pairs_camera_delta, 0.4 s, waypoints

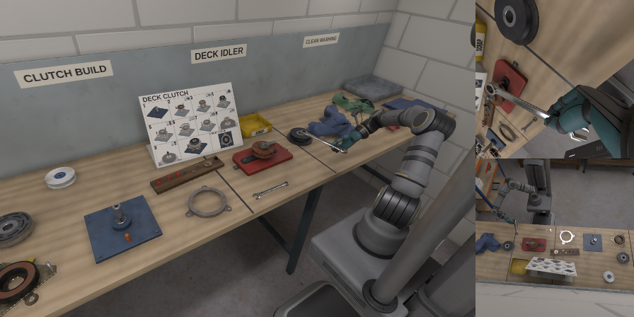R 401 -55 1120, -93 21 -30, -6 73 69, 0, tips 13 32 104, 17 44 106, 4 44 106. Base. Camera 735, 5 -79 -61

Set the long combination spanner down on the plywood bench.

position x=+95 y=+23 z=+2 rotation rx=-4.2 ry=+13.0 rz=+6.5 thumb thumb_x=+2 thumb_y=+25 thumb_z=-12 index index_x=-1 index_y=-22 index_z=-12 middle middle_x=+0 middle_y=-6 middle_z=-3
